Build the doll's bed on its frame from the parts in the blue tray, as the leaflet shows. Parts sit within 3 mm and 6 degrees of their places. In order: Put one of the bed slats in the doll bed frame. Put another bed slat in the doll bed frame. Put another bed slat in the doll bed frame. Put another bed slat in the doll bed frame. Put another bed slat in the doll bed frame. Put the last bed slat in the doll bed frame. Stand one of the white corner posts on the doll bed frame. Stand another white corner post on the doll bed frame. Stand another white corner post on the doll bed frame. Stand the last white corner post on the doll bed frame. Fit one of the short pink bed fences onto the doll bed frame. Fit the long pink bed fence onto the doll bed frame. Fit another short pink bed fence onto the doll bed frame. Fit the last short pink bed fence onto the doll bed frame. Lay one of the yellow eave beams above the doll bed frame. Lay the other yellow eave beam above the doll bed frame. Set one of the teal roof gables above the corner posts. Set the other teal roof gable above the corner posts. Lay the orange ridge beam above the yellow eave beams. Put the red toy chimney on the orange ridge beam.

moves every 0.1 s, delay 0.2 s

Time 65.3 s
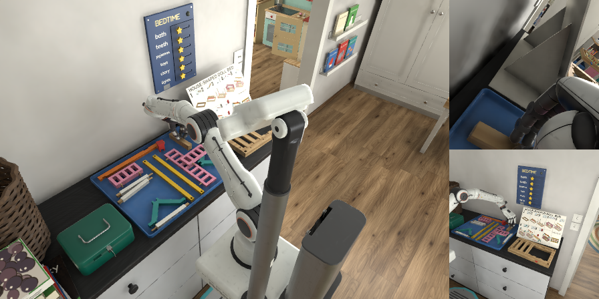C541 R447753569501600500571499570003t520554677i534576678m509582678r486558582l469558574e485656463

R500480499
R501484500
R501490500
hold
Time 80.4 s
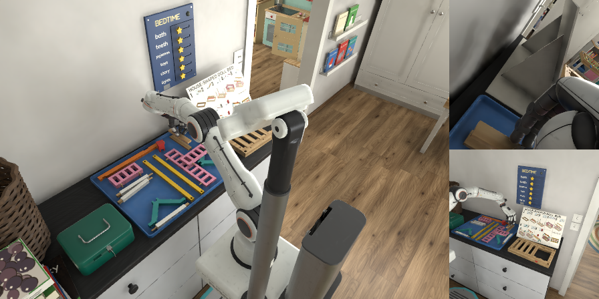C541 R446746569501600501570499571004t520553676i533575678m509581679r486560580l469559573e486654462

hold
hold
R507492494498501500500
R516488489495502500500
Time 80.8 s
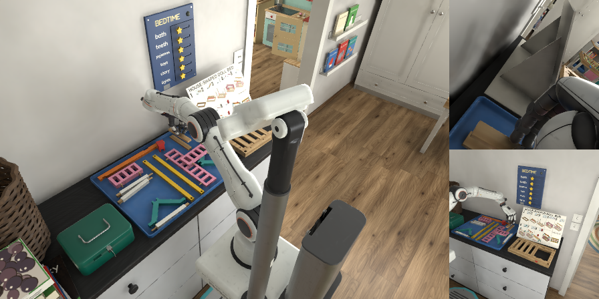C541 R446745569501600500570499571004t520553676i533575678m509581679r485561580l469559573e486654462

R526491485492504500500
R533499484490505500500
R537503487487504500500
R538503492486503501500
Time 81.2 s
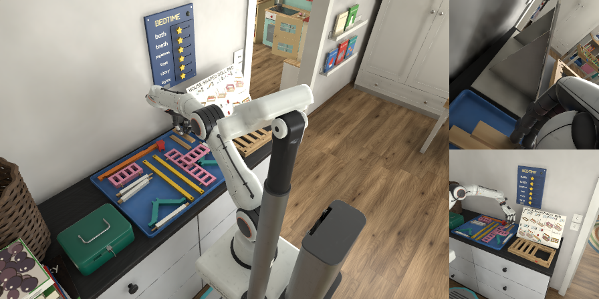C541 R454742563501600492573505568003t520553676i533575678m509581679r485561580l469559573e489650461

R539502496484501503500
R539501499482499504500
R540500502482498505500
R538499503483496505500
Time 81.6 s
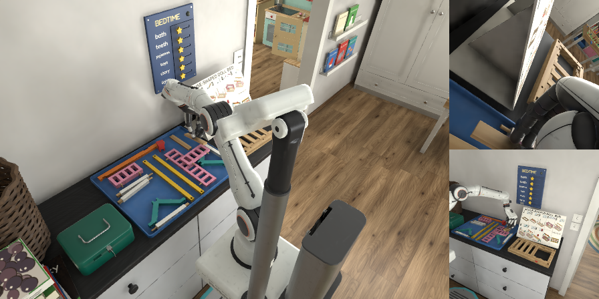C541 R470743559498596471575521563003t520553676i533575678m509581679r485561580l469559573e497648464

R539496504484494506500
R538495506486493507500
R539494509490493506500
R538495510494494505500
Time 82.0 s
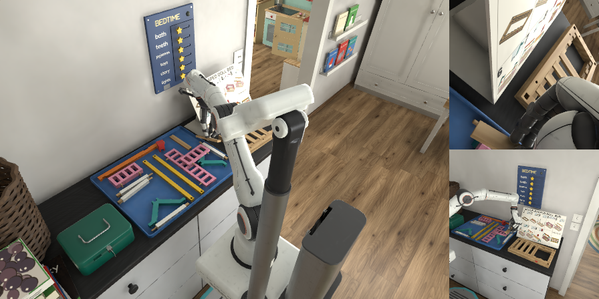C541 R487742560493585448568543560003t520553676i533575678m509581679r485561580l469559573e505655473

R536496513498496503500
R536497516501498501500
R536498519504500499500
R537499521507501497500
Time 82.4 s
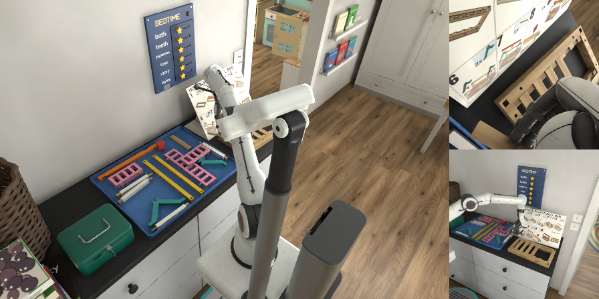C541 R503740565492580441560551561003t520553676i533575678m509581679r485561580l469559572e513661479

R542499527511503496500
R547499531514505495500
R548497533516506495500
R546496534518506495500
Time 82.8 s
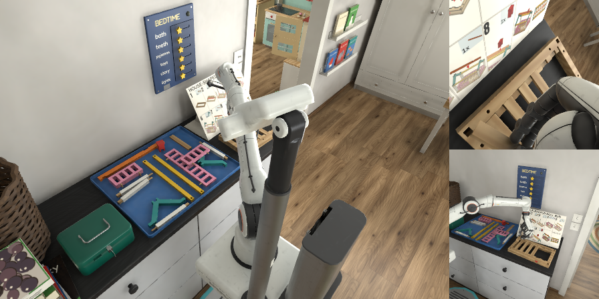C541 R520741577494586450564542565003t520553676i533575678m509581679r485561580l469559572e520664482

R547495535520506495500
R545494533521506496500
R539494526519505497500
R532493520516504497500
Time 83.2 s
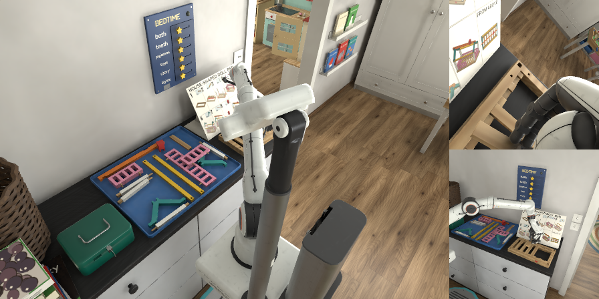C541 R541740594496596474572521567003t520553676i533575678m509581679r485561580l469559572e527662482

R525495513513502497500
R520497509510501497500
R516501505509501498500
R514505503507501498500
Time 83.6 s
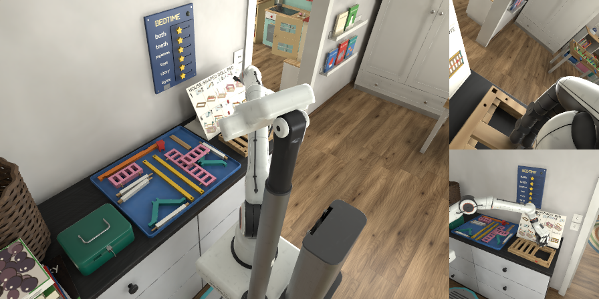C541 R555739603499600493575505566003t520553676i533575678m509581679r485561580l469559572e532657480

R510511501505500498500
R505516500503500499500
R501517498
R500514498
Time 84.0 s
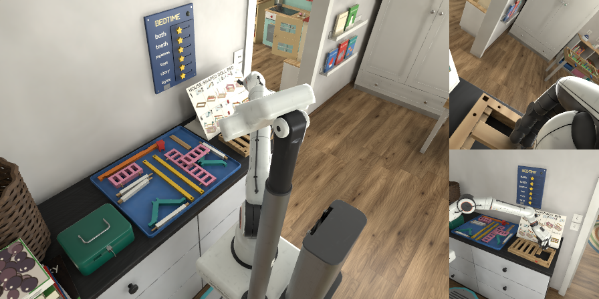C541 R560743605501600501575498566003t520553676i533575678m509581679r485561580l469559572e534655478

R499508498
hold
hold
hold
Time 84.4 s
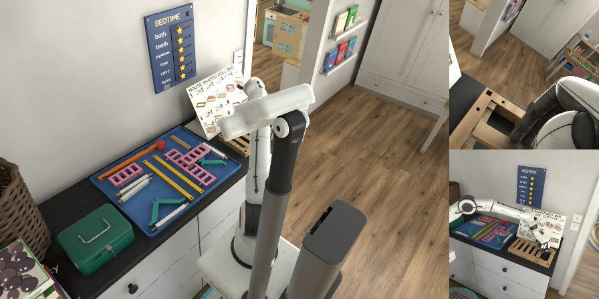C541 R560748605501600502576498565003t520553676i533575678m509581679r485561580l469559572e534656479

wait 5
R498501497499500498500
R497502497498500497500
R497503498497500497500
R499502498497500497500
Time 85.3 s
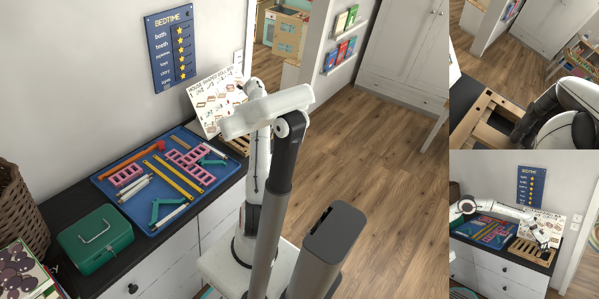C541 R560749605502600502576497565003t520553676i533575678m509581679r485561580l469559572e534656479

R500503498
R500503498
R500502499
R500502499
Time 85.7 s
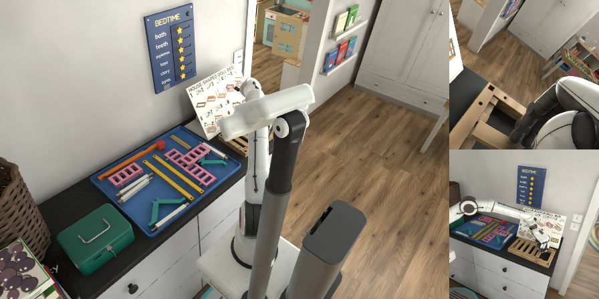C541 R559750604506600498575497566003t520553676i533575678m509581679r485561580l469559572e532659480

R499501500
R498499500
R498499500
R499499499501500501500
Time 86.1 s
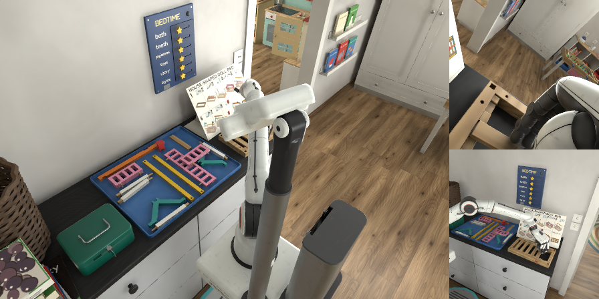C541 R559752604506600498575497566003t520553676i533575678m509581679r485561580l469559572e532660481

R500501499502500502500
R500501498503500503500
R500502498503500502500
R501501498502500501500
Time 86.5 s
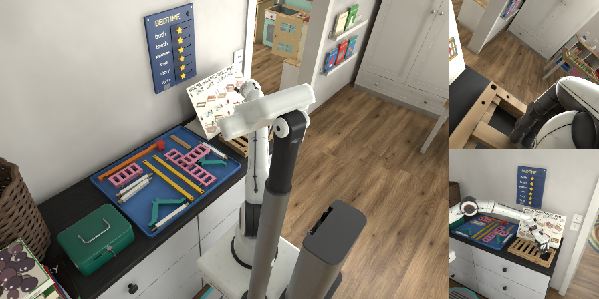C541 R559752605505600499576497565003t520553676i533575678m509581679r485561580l469559572e532659481

R501502498501500501500
hold
R502502499
R502502500
